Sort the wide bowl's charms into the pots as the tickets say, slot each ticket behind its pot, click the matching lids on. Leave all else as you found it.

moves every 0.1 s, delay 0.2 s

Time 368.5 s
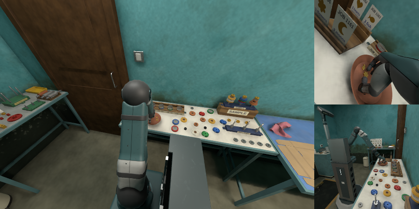C539 R479677409500600500509500600011t517528606i517566608m507543574e475554327 E421539

Ri500495500
Rt500501500i501495500
Rt500498500i500499500
Rt500500499i500498498m500500499
Rt500502499i500498498m500500497
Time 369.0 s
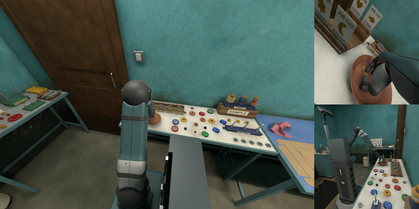C539 R479677409500600500509500600005t517532606i518560608m507543574e475554327 E421539

Rt500502499
Rt501503499i501497499m500500497
R500499500i500496499m500500497
Rt500502499i501496499m500500497
R500499500m500500497
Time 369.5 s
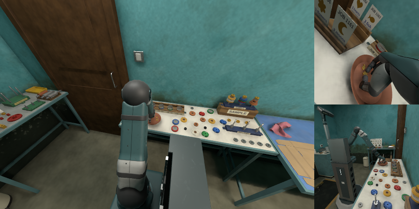C539 R479677409500600500509500600004t518533606i518559608m507543570e475554327 E421539

Ri501496498m500500497
hold
hold
R500497500m500501498
R500493500
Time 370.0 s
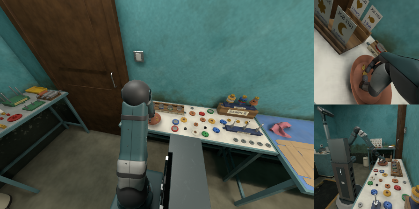C539 R479677409500600500509500600004t518533606i519559608m507543566e475554327 E421539

R500485500
R502477501
R510470504500502500500
R521468508500504500500
R533477513500507500500
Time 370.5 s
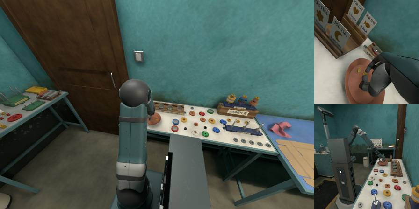C539 R480667410500600500510500600004t518533606i519559608m507544564e475550321 E421539

R544489517500509500500
R549497519500509500500
R550500518500508500500
R550500518500508500500
R550500518500508500500
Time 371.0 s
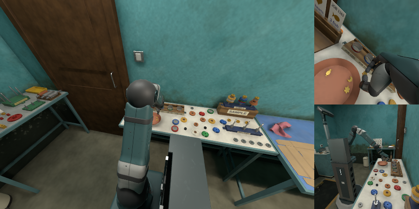C539 R503661419500600500525500597004t518533606i519559608m507544564e482553323 E421539

R550500518500507500500
R550500518501507499500
R549500518501507499500
R548500518501506500500
R543502516500505500500
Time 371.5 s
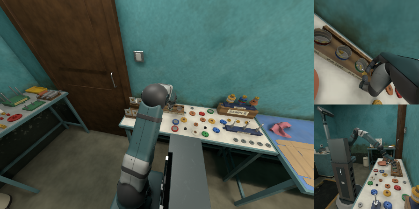C539 R529661429500600500538500592004t518533606i519559608m507544564e493562331 E421539

R536506512500504500500
R524510508501503499500
R513511504
R505507501
R502502500
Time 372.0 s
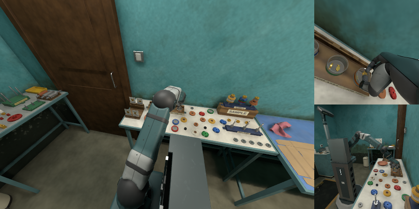C539 R545665435500600500544500590004t518533606i519559608m507544564e501571337 E421539

hold
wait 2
Rt500501500i500499500
Rt500499500i500501500
Rt500496501i500503500
Rt500494501i500507500m500500501
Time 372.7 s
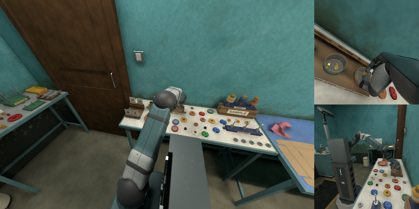C539 R546665435500600500544500590004t518533606i518559608m507544564e501571337 E421539

Rt499496500i499507500m500499505
Rm500500506
Rm500500506
Rm499500505
hold
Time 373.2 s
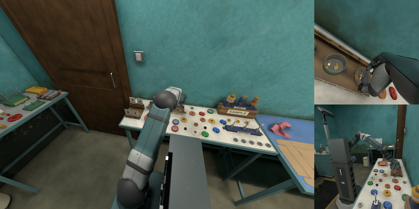C539 R546665435500600500544500590013t517528607i518567608m507544569e501571337 E421539

R499499499m500500503
R493494496500501501500
R486490491500501502500m500500501
R474491484500501503500
R464496478500501504500
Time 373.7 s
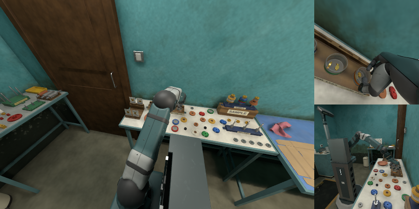C539 R543664433499600500545500589013t517528607i518567608m506544574e499568335 E421539

R459499475500501504500
R457500474500501505500
R455500474499501505500
R455500474499500505500
R456501474499500505500
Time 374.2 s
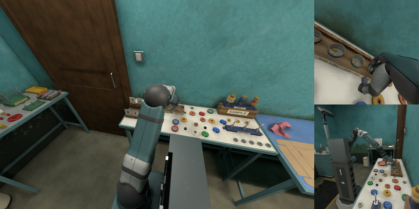C539 R523662421492600501547503588013t517528607i518567608m506544574e490556326 E421539

R456502474499500505500
R459506477499499504500
R464511480499499504500
R475516487
R485518493
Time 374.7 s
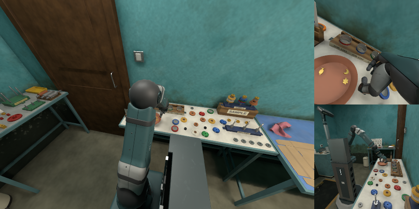C539 R500664407484599500546507589013t517528607i518567608m506544574e482549318 E421539

R493512497499500501500
hold
R499500500500500500500
hold
hold
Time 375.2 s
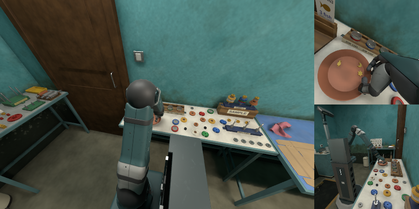C539 R495670404482598499545509589013t517528607i518567608m506544574e481550320 E421539

R498501499497500501500
R495502497494499501500
R494504496492499502500
R494506496492499502500
R496510497494499501500
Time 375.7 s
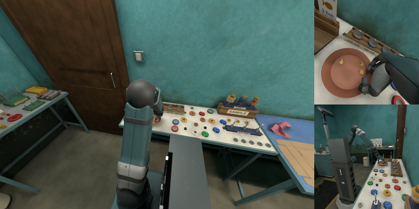C539 R493671403480598492544516588013t517528607i518567608m506544574e481551321 E421539

R498513499
R499510500
R500506500500500500500
hold
R499502499
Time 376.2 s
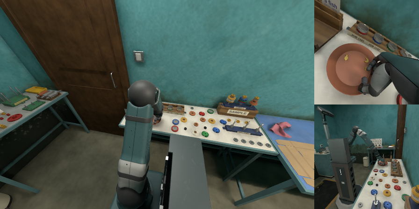C539 R492675402479597487543521588013t517528607i518567608m506544574e481553324 E421539

R498502499
R496502499499499500500
R492501499499498500500
R488501499500498500500i499501501
R486501499500497500500
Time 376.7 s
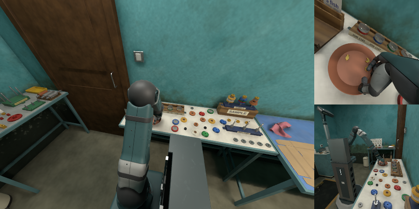C539 R490675402479597486542522588012t517528607i518566607m506544574e480553324 E421539

R487501499
R492498499
R497494500500499500500
R500491502501497498500
R502491504503494497500
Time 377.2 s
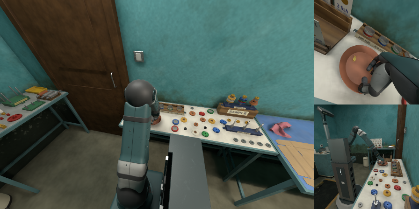C539 R485674401480597486539521590013t517528607i517567608m506544574e479552323 E421539

R504494505506492494500
R505497506508490493500
R505499507508490492500
R505500507507490492500
R504500505505492493500
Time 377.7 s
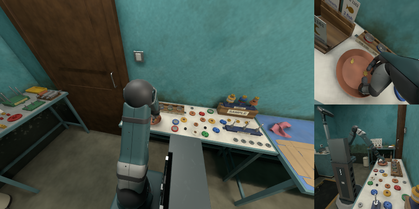C539 R488672405492600494526508596013t517528607i517567608m506544574e479551322 E421539

R503500503504494495500
R502500502
hold
hold
hold
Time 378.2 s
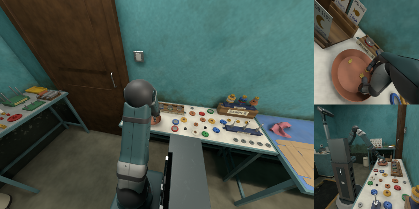C539 R490672407500600500517500598013t517528607i517567608m506544574e479551322 E421539

R500501500500496497500i500499500
R499502501500492495500
R499503502500491494500
R499504502500490493500
R499508501499492495500
R500512501499496497500
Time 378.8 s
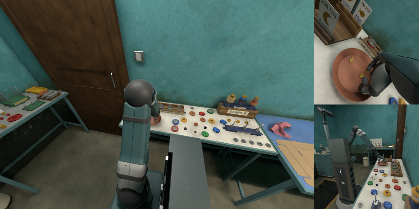C539 R490673407508600500506500600013t517528607i517566608m506544574e479552323 E421539

R500510501500498499500
R500506500
hold
hold
hold
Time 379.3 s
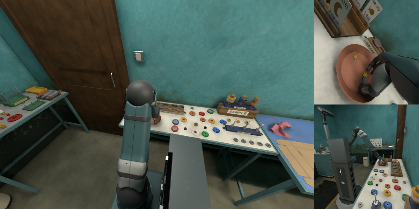C539 R490677408512599500500500600013t517528607i517566608m506544574e479554326 E421539

Rt501505500i501494500
hold
Rt500504500i501494500
Rt500502500i501494500
Rt500497499i500499499
Rt500500499i500498498m500500499
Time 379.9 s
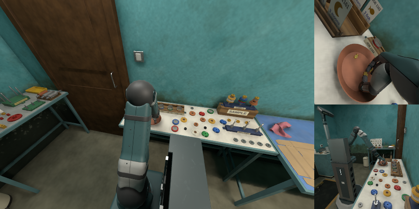C539 R490677408512599500500500600006t518532607i518561609m506544574e479554326 E421539

Rt500502498i500498498m500500497
Rt500503499i500496499
Rt500503499m500500497
R500500500m500500497
R500500500i501496498m500500497
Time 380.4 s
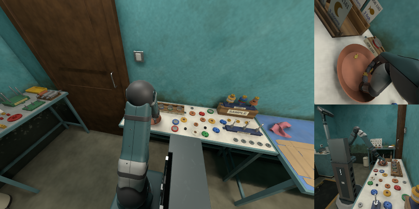C539 R490677408512599500500500600006t518531607i518559608m506544571e479554326 E421539

R500500500m500500497
R500499500
Rm500500497
Rt500503498i500496499
Rm500501498
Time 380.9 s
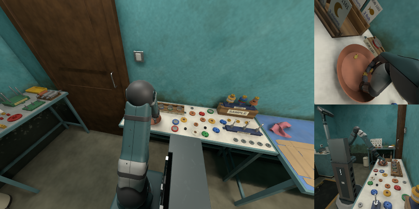C539 R490677408512599500500500600004t518532607i519558607m506544567e479554326 E421539

hold
R500499500t500501499
R500496500i501496498m500500501
R500489500m500499502
R500481499500501500500
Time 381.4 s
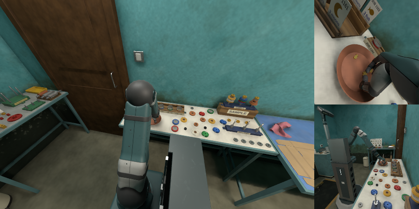C539 R490676408512599500500500600004t518533607i518559608m506545565e479554325 E421539

R506473502500503501500m500500502
R516467508500506502500
R528472514500509502500
R539485519500511502500
R546495523501511502500
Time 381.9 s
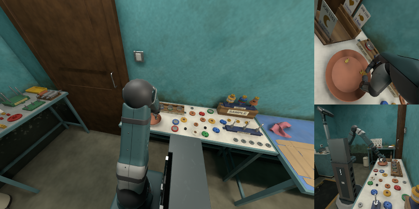C539 R494663410510600499507500600004t518532607i519559608m506544567e480550319 E421539

R549499524501511502500
R549500523501511502500
R549500522501511502500
R549500523501510502500
R549500523501510502500i501495498m500500499
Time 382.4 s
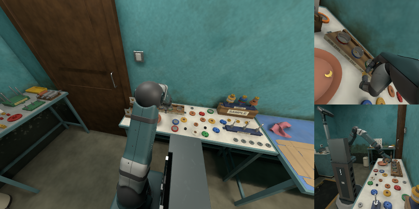C539 R516661421505600499525500597004t518532607i519559608m506544568e487555326 E421539

R545502521501509502500t500502499
R539504517501508501500i501495497m500500498
R529507513501505501500m500500498
R519511508501503500500
R509510504501502500500
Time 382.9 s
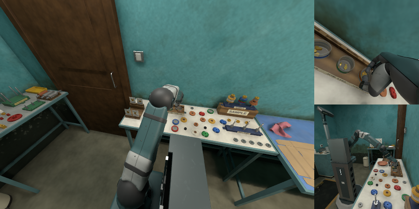C539 R542662433500600499543501590004t518532607i519558608m506544566e500569336 E421539

R504504501
R501501499
hold
hold
Rt500501499i500498499
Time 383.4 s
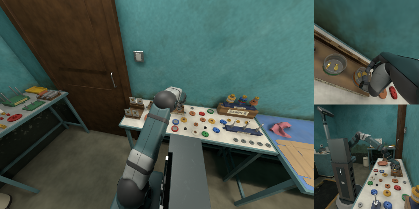C539 R546665435500600500545500589004t518532607i519558608m506544565e501571337 E421539

Rt499500500i500499500
Rt500497500i500502500
Rt500495501i500505500
Rt500495500i499508500m500500502
Rt500498499m500499505
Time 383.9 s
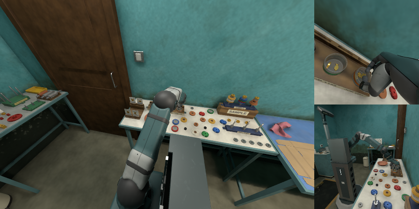C539 R546665435500600500545500589008t517529608i519560608m506544565e501571337 E421539

Ri499504500m500500506
Rm500500506
Rm500500504
Rm500500503
R496497498
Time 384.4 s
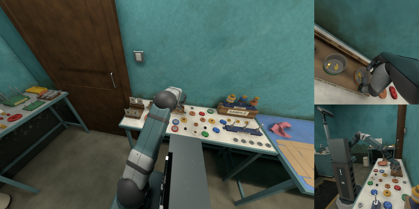C539 R546665435500600500545500589013t517527607i518566608m506544573e501571337 E421539

R489491496501500501500
R478489492502500502500
R466493488502500503500
R457498485502500504500
R453500483502501505500
